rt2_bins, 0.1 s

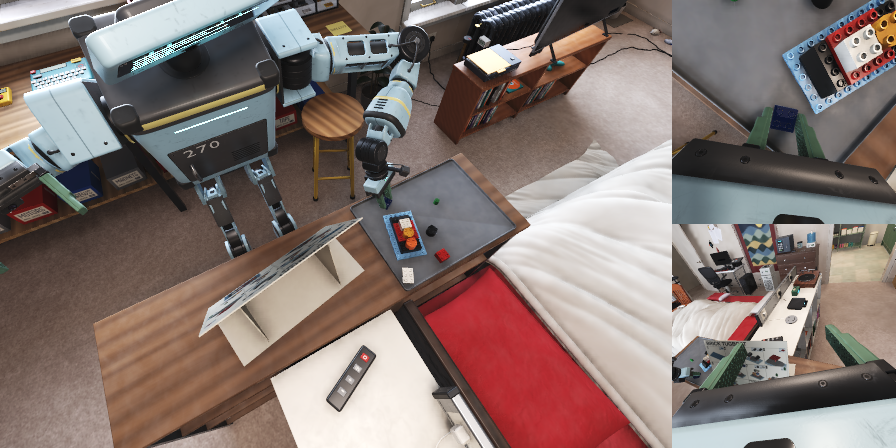R 387 -299 489, 86 39 -34, 42 -91 2, 110. L 358 403 28, 32 19 -93, 49 -87 -1, 33. Base. Camera 775 -24 896, -42 24 -87, 48 88 1

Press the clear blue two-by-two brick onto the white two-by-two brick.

0 128 128 128 128 128 128 0 128 128 128 128 128 128 255 128 128 128
